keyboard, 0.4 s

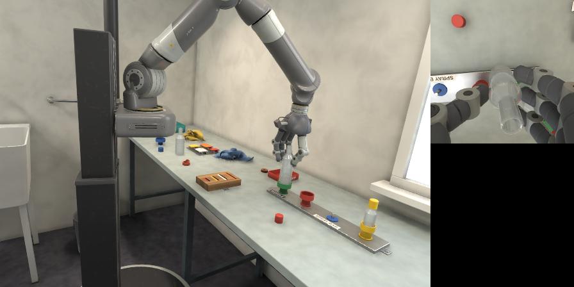R 301 285 964, -4 100 7, -43 -8 90, 37, tips 0 -28 175, 30 23 176, 0 33 179, -30 23 176. Base. Camera 482, 2 25 97, 100 -7 0

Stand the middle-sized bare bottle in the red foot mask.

> d77 f31 s6 x15
